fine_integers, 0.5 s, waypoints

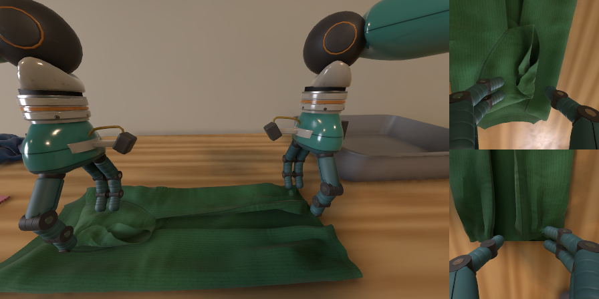R 416 -167 45, -13 1 -99, 99 0 -13, 60, tips 0 -39 145, 12 38 146, -12 38 147. L 378 188 46, -18 1 -98, -98 0 18, 60, tips 0 39 145, 12 -38 146, -12 -38 146. Base. Head -3 27. Camera 199 -6 247, 89 -5 -45, -6 -100 0
41614,-16664,4468,-21511,-21538,1312,5978,0,-3923,14542,1152,3759,14617,-1152,3771,14668,37812,18801,4624,21222,-21341,-2012,5983,0,3894,14520,1151,-3787,14639,-1152,-3812,14649,0,0,0,-601,4641

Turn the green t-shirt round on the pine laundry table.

39613,-15316,8335,-22256,-22282,-73,5999,0,-3958,14497,1152,3770,14610,-1151,3822,14623,30035,18635,3785,21014,-21127,-2343,6055,0,3898,14514,1152,-3868,14613,-1151,-3818,14702,3,0,0,-601,4641
